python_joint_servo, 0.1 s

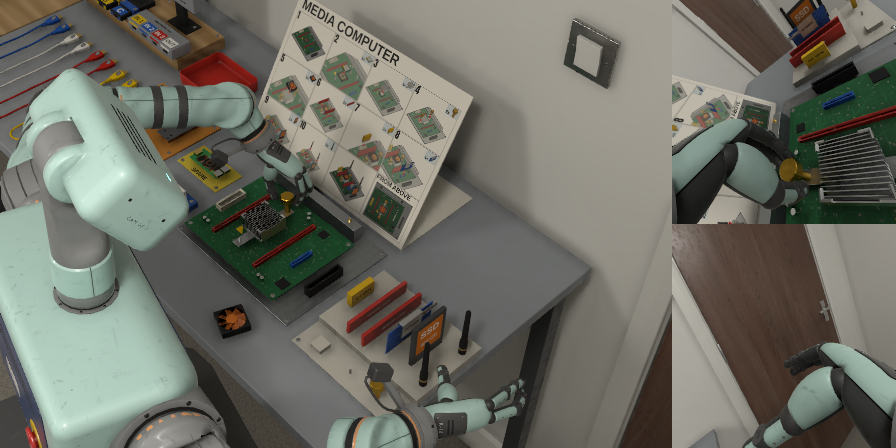R joints 1 14 -12 143 11 -72 111, 439 -176 257, 72 60 -34, 67 -73 11, 81, tips 13 -10 103, 18 89 104, 3 90 105. L joints 18 71 -25 88 111 -58 -27, 456 415 61, -1 1 -100, -73 68 2, 26, tips 14 -20 105, 18 -58 106, 3 -58 105. Torso joints 289. Base. Camera -85 -733 1306, 34 61 -72, 88 -48 1
right.servo_j([0.012, 0.236, -0.206, 2.504, 0.191, -1.256, 1.940])
right.gripper.move(0.081)
right.move_thumb(0.013, -0.010, 0.103)
right.move_index(0.018, 0.089, 0.104)
right.move_middle(0.003, 0.090, 0.105)
left.servo_j([0.319, 1.231, -0.436, 1.530, 1.938, -1.008, -0.479])
left.gripper.move(0.026)
left.move_thumb(0.014, -0.020, 0.105)
left.move_index(0.018, -0.058, 0.106)
left.move_middle(0.003, -0.058, 0.105)
torso.move(0.289)
base.move(0.000, 0.000, 0.000)

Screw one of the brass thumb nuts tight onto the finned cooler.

right.servo_j([0.012, 0.236, -0.207, 2.502, 0.189, -1.255, 1.940])
left.servo_j([0.256, 1.292, -0.474, 1.716, 1.428, -0.799, 0.257])
left.gripper.move(0.027)
left.move_thumb(0.014, -0.019, 0.105)
left.move_index(0.018, -0.060, 0.106)
